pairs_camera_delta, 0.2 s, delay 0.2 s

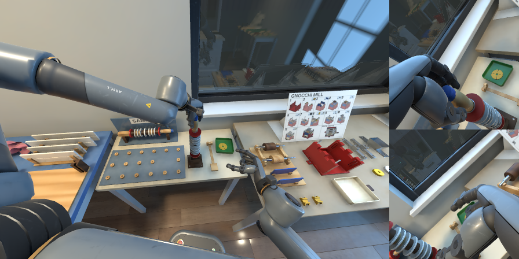R 170 125 548, -77 -17 62, 61 -48 62, 50, tips 16 1 123, 28 91 125, 6 44 74, -13 40 66. L 1 -33 555, 1 68 73, -48 64 -60, 34, tips 17 -22 124, 26 -72 124, 6 -72 125, -13 -40 67. Head 8 47. Camera 715, 0 -68 -73

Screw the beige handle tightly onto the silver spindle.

R: position x=+1 y=+0 z=+0 rotation rx=+0.0 ry=+0.0 rz=+0.1 grip=+1 thumb thumb_x=+0 thumb_y=+0 thumb_z=+0 index index_x=+0 index_y=-1 index_z=+0 middle middle_x=+0 middle_y=+0 middle_z=+0 ring ring_x=+0 ring_y=+0 ring_z=+0 | L: position x=+3 y=-1 z=+1 rotation rx=+0.1 ry=-37.1 rz=-40.1 thumb thumb_x=+0 thumb_y=+0 thumb_z=+0 index index_x=+0 index_y=+0 index_z=+0 middle middle_x=+0 middle_y=+0 middle_z=+0 ring ring_x=+0 ring_y=+0 ring_z=-1
